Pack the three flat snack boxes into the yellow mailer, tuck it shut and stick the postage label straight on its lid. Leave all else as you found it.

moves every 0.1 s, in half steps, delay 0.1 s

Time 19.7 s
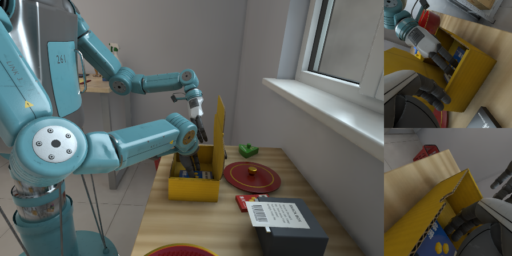C521 R507600407531595500503499600066t515506625i521587625m504587625e446545331 L514584452537593498502502600076t515499624i521408625m504408625e431544492

R498482500
R496466499
R493448495
R490434486500498498500
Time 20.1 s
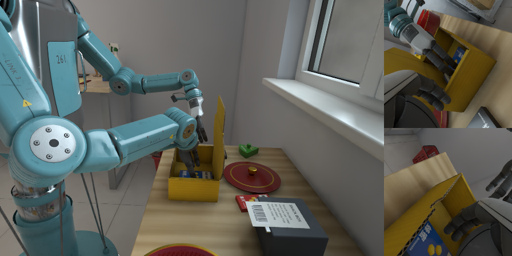C521 R506595407531595500503499600066t515506625i521587625m504587625e446545330 L514584452537593498502502600076t515499624i521408625m504408625e431544492

R491422470
R494414454500498498500
R499414441500496498500
R502418433500496498500
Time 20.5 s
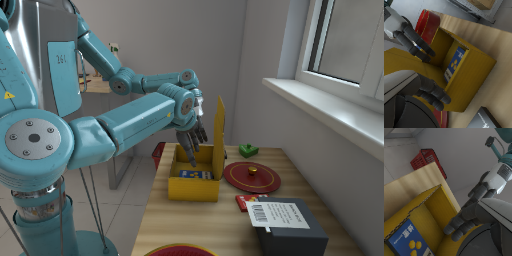C521 R505578399533594501501498600066t515506625i521587625m504587625e447540321 L514584452537593498502502600076t515499624i521408625m504408625e431544492

R507424428500496498500
R512428423500496498500
R521434420498496498500
R527438420498496498500
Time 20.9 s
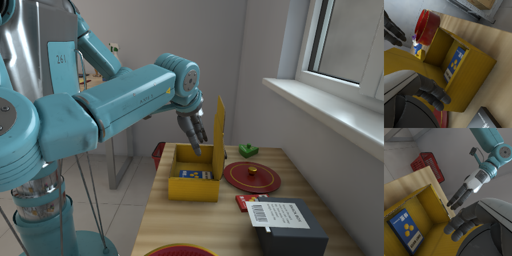C521 R507562384535594502498498600066t515506625i521587625m504587625e446530308 L514584452537593498502502600076t515499624i521408625m504408625e431544492

R536446417500496498500
R547454419501496496500
R564474428501496496500
R576496443 L502502500
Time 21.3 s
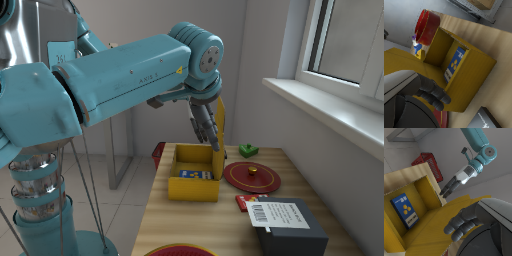C521 R515551366537593504495498600066t515506625i521587625m504587625e446521301 L514584452537593498502502600076t515499624i521408625m504408625e431544492

R580528472500498498500 L509518498500500502500e510492500
R579554500499496496500 L517534495e521486498
R569572525499496496500 L525550495501498504500e527482485
R557580541 L525556495501498504500
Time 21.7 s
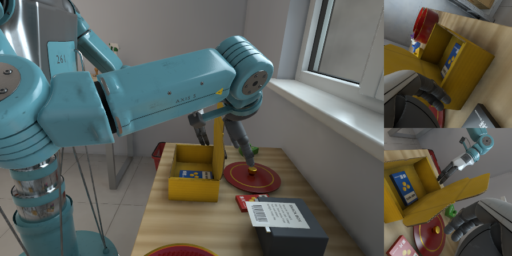C521 R532558362538592505492498600066t515506625i521587625m504587625e453522308 L516589451536593498502502600076t515499624i521408625m504408625e433543492

R545584551499498496500 L519548495
R535580553 L511536498500500502500
R526566547498498498500 L504528499
R516548535 L504522499
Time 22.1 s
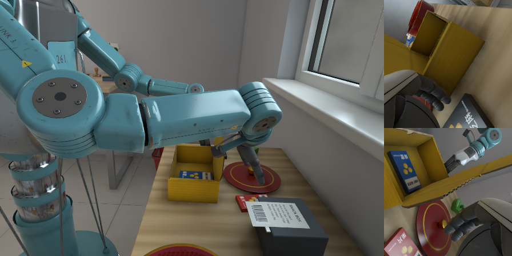C521 R541574372540592506490498599066t515506625i521587625m504587625e460527322 L520599451534594498501502600076t515499624i521408625m504408625e439540487

R507526518 L502514498
R503508507500500498500 L500504500
R500502500
hold
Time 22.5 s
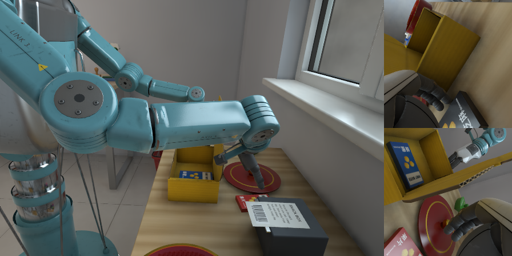C521 R543579376540591506489498599066t515506625i521587625m504587625e462528329 L520601450534594498501502600076t515499624i521408625m504408625e440539485

Lt500496500i500504500m500503500
Lt500490500i500509500m500508500
Lt500487500i500513500m500512500
Lt500498500i500502500m500501500
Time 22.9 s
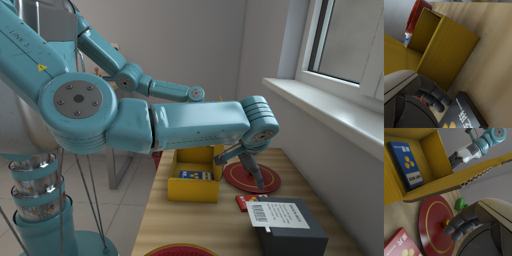C521 R543579376540591506489498599066t515506625i521587625m504587625e462528329 L520601450534594498501502600064t515492624i521414625m504413625e440539485

Lt500494500i500504500m500501500
Lt500491500i500505500m500502500
Lt500489499i500508499m500505499
Lt501490499i500508499
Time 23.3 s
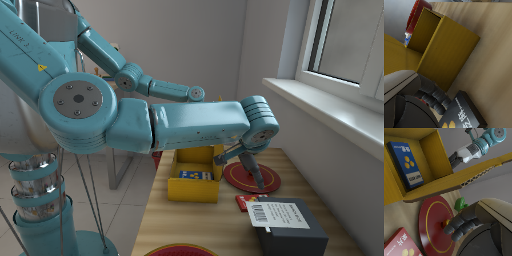C521 R543579376540591506489498599066t515506625i521587625m504587625e462528328 L520601450534594498501502600055t515487624i521418625m504417625e440539485

L500498500t501490499m500504500
L500482500
L493464503
L474448509t501489499i499508500m500503499
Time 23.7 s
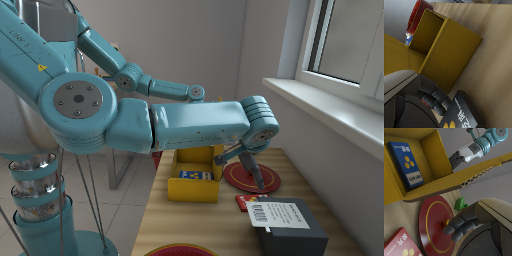C521 R543579376540591506489498599066t515506625i521587625m504587625e462528328 L520599450534594498501502600053t515487624i521419625m504419626e439539486

L451438513
L431434508500502500500
L422438494
L427446468
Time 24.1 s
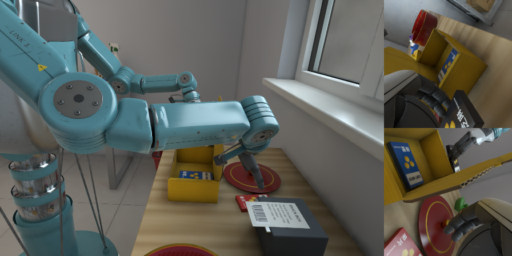C521 R543579376540591506489498599066t515506625i521587625m504587625e462528329 L509586452534594498501501600052t515486624i521418626m504420625e430544495

L438454442
L458468419500502500500
L477480404
L493490397e525500452
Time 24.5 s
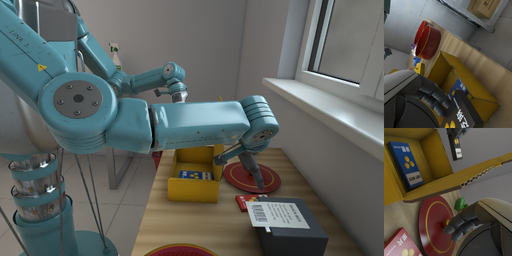C521 R543579376540591506489498599066t515506625i521587625m504587625e462528328 L497577439534594498502501600052t515486624i521418626m504420625e423548496

L503498395498502502500e541486463
L509504398e546480462
L512508403500502500500
L513508421
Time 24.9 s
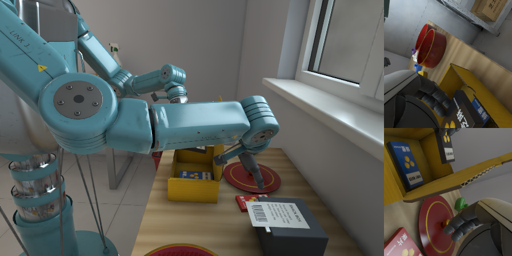C521 R543579376540591506489498599066t515506625i521587625m504587625e462528328 L498577417533594498503501600052t515486624i521418626m504420625e431546487

L511506443
L505504472
hold
hold
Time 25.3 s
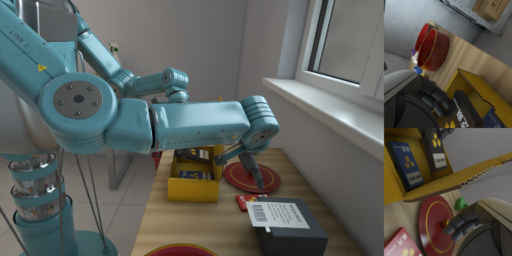C521 R543579376540591506489498599066t515506625i521587625m504587625e462528328 L500578407534594498503501600052t515486624i521418626m504420625e435545477

L506518499t500490499i500509499m500500501
L514538499
L514556499
L510562500498502500500
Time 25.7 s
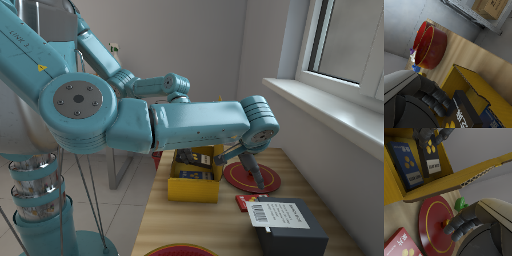C521 R543579376540591506489498599066t515506625i521587625m504587625e462528328 L502584406534594498504501600052t515486624i521418625m504420625e435545476

L506556501
L504542501
L502530498
L500522500
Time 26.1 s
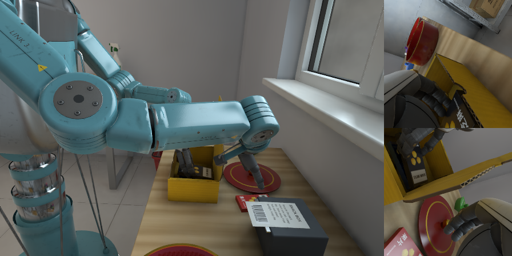C521 R543579376540591506489498599066t515506625i521587625m504587625e462528328 L503595406534594497504502600052t515486624i522419625m504420626e434545474

L500512500
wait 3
Lt501495500i500504500
Lt500501500i500501500
Li500499500m500499500
Lt500501500i500498500m500498500
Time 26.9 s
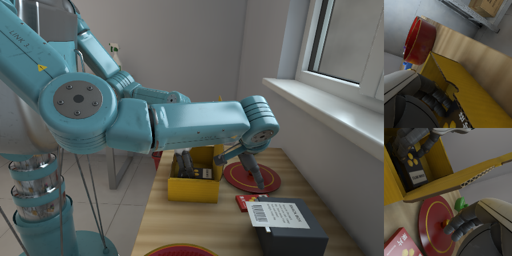C521 R543579376540591506489498599066t515506625i521587625m504587625e462528328 L503597406534594496504502600054t515488624i522418626m504419625e433546473

Lt500501500i500498500m500497500
Lt500502500i500497500m500497500
Lt500508500i500493500m500492500
Lt500507500i499495500m500494500
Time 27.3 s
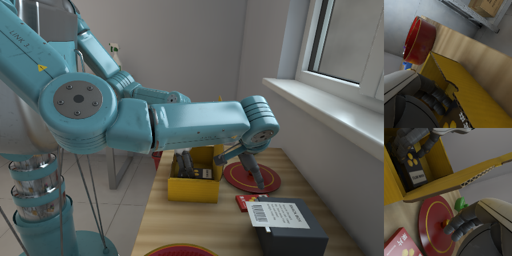C521 R543579376540591506489498599066t515506625i521587625m504587625e462528328 L503597406534594497504502600059t515489624i522415626m504416625e433546473

hold
hold
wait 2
L498490500
L496476501
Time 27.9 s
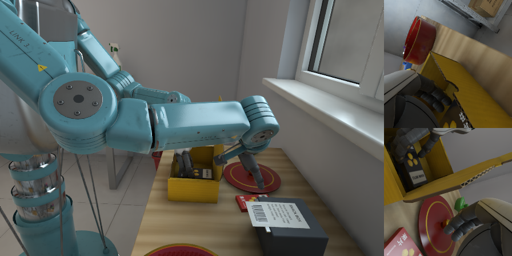C521 R543579376540591506489498599066t515506625i521587625m504587625e462528328 L503597406534594497504502600070t515496624i521411626m504411625e434546473

R500506502 L495460505502502500500
R499518508500498502500 L493446507502508498500
R498530512499498504500 L495434515505518497500
R498534512499498504500 L498426532505528497500
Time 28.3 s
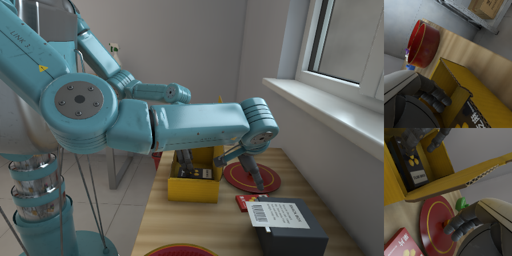C521 R543581376540592506489498599066t515506625i521587625m504587625e462529330 L502589407534594497507501600070t515496624i521411626m504411625e434545476

R497536508499498504500 L504422543507532497500
R497538506 L507428548507534497500
R500538502 L511436549507534497500
R500536500 L515440550507534495500
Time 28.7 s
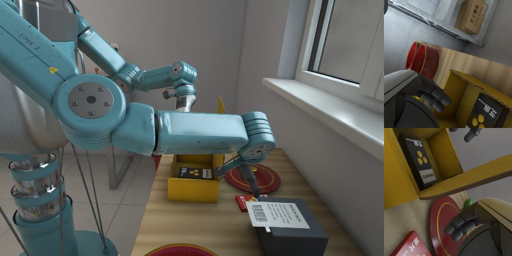C521 R542589378537593507488498599066t515506625i521587625m504587625e463530334 L502573415536593493529496596070t515496624i521411626m504411625e440539483

R500532498 L521442553507534495500
R500530500 L525444553507536497500
R500526500 L537450556507534497500
R500522500 L548456558507532495500
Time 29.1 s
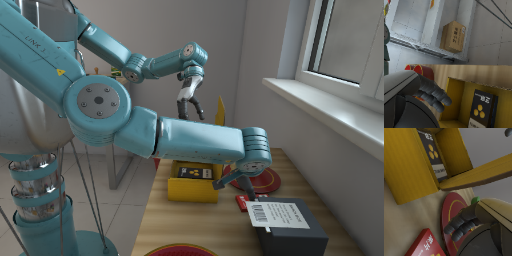C521 R542596378537593507488498599066t515506625i521587625m504587625e464530339 L506560426537592488552490585070t515496624i521411626m504411625e448529488

R500520500 L554468549507528495500
R500518500 L549484533505520497500
R500514500 L533494518504510499500
L515498507
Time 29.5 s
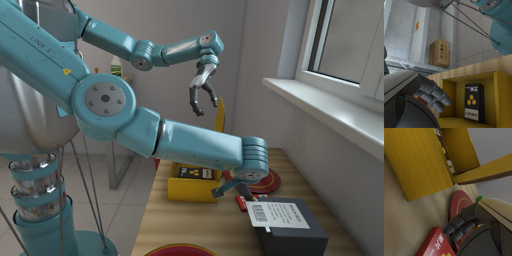C521 R542600378537593507488498599066t515506625i521587625m504587625e465530342 L517554436536592484568486572070t515496624i521411626m504411625e455516486

L504500501
L500500500500500500500
L500500500
hold
Rt500506500i500495500m500495500 Lt501495500i500504500m500506500
Rt500510500 Lt501489500i500510500m500511500
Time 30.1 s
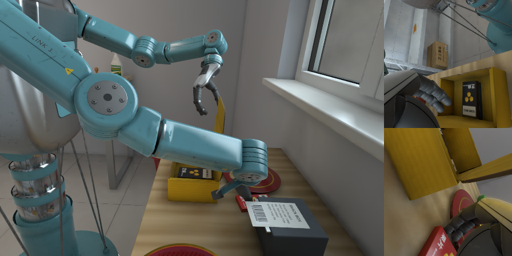C521 R542601378537593506488498599066t515506625i521587625m504587625e466530343 L519553437536592484569485571070t515496624i521411626m504411625e457514485

Rt500505500i500495500m500495500 Lt500488500i500511500m500512500
Rt500504500i500495500m500495500 Lt500496500i500505500m500505500
Rt500503500i500495500m500495500 Lt500497500i500504500m500503500
Rt500501500i500499500m500500499 Lt500501500i500501500m500501500
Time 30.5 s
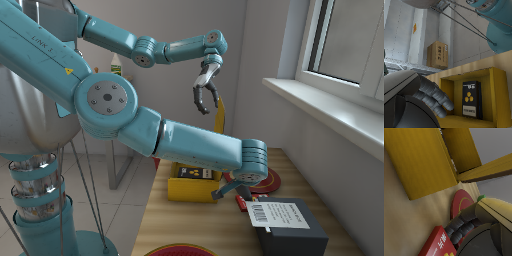C521 R542601378537593506488498599053t515513625i521582625m504581625e466530343 L519553437536592484569485571049t515485625i521421626m504422625e457514485

Rt500506500i500498500m500500499 Lt500496499i500504499m500502499
Rt501511499i500496500m500499500 Lt500498500i500502500m500501500
Ri500495500m500498500 Lt500497500i500503500m500502500
Rt501510498i500492499m500495499 Lt500499500i501500500m500500501
R502496500i500491499m500494499 Li500499500
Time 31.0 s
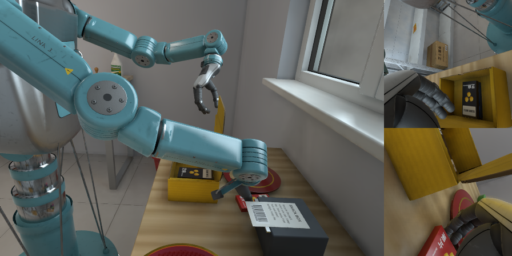C521 R542601378537593507488498599050t515516625i521581626m504581625e466530343 L519553437536592485569485571043t515483624i521425625m504424625e457514485

R502484500t500510499 Li500499500m500499500
R500470500m500496500
R498462500 Lt500501500
R500452500
